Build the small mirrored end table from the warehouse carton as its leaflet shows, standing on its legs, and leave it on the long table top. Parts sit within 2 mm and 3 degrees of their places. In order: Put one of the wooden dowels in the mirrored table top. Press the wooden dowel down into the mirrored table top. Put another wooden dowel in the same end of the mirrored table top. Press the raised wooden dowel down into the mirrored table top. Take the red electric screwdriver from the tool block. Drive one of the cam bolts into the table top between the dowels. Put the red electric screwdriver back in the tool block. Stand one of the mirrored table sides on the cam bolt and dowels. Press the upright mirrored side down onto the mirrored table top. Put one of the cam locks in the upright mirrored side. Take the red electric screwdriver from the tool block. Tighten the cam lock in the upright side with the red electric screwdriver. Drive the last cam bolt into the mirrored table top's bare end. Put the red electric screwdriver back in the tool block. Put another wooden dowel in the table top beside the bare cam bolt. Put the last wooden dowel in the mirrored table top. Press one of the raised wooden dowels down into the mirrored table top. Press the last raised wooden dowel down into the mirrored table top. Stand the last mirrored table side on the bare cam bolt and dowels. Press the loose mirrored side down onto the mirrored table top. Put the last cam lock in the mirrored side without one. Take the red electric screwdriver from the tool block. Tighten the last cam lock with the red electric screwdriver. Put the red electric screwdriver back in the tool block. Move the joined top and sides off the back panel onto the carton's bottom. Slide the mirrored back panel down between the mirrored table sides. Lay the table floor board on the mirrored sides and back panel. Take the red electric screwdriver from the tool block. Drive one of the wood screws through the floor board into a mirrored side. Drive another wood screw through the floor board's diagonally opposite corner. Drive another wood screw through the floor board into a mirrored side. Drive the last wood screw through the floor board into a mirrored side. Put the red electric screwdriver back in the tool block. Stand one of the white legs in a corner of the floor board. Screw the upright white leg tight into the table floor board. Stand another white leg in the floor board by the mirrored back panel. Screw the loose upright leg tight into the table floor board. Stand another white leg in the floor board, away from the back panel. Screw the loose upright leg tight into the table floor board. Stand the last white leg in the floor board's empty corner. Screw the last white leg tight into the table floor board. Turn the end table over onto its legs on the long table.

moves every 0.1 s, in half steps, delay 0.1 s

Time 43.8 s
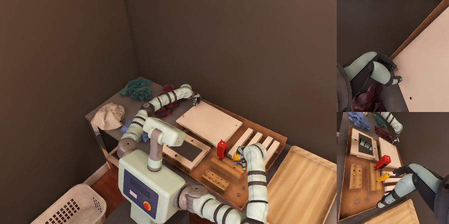C543 R561766440500600500492500600081t513490603i518589604m503590605e552746350 L517817602500600500436499423024t513478604i518442604m503440605e438774546

L500478504
L503476508i498495501m501502500
L506484514i498498501
L510492516501500498500i500505500m499501500
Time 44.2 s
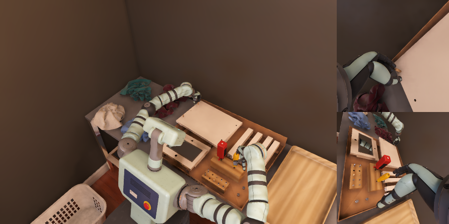C543 R561766440500600500492500600081t513490603i518589604m503590605e552746350 L518814604499600499436499423026t513478604i517436606m504442605e440773546

L508498511i501507499
L502500505
hold
L496498498
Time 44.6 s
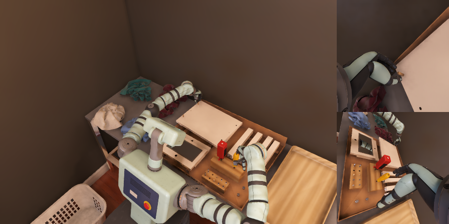C543 R561766440500600500492500600081t513490603i518589604m503590605e552746350 L520814606500600499436500423022t513478604i517443605m503443605e446773544

hold
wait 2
L497500496
L497504496
L496508498
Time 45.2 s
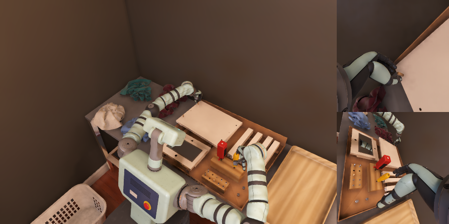C543 R561766440500600500492500600081t513490603i518589604m503590605e552746350 L520814606500600500436500423022t513478604i517443605m503443605e446773544

L496512498
L496512496
L496510496
L496506498
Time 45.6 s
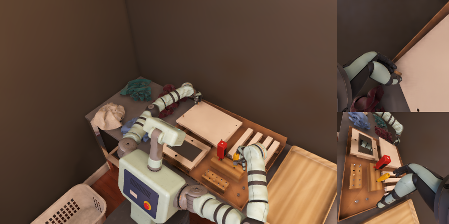C543 R561766440500600500492500600081t513490603i518589604m503590605e552746350 L520817606500600500436500423022t513478604i517443605m503443605e446775544

L496506498
L497508496
L497508496
L496508496
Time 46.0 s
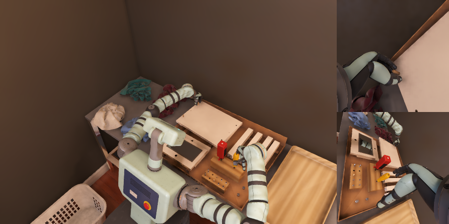C543 R561766440500600500492500600081t513490603i518589604m503590605e552746350 L520820606500600500436500423022t513478604i517443605m503443605e446776544

L496508496
L496506498
Lt500498500i500501500
Lt500496499i500503500m500501500
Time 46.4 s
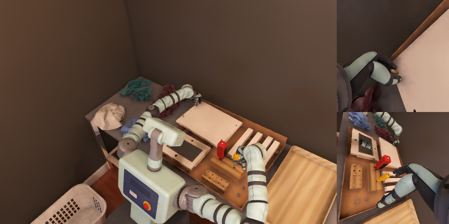C543 R561766440500600500492500600081t513490603i518589604m503590605e552746350 L520821606500600500436500423022t513477604i517443605m503443605e446777544

hold
hold
Lt500497500m500501500
Lt500504501i500498500m500499500
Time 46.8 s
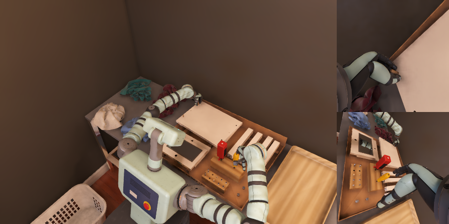C543 R561766440500600500492500600081t513490603i518589604m503590605e552746350 L521821606501600500436500423016t513474603i517445605m503444605e446777544

hold
Li501498501m500499501
Lt499506501i501498501m500499501
Lt499506501
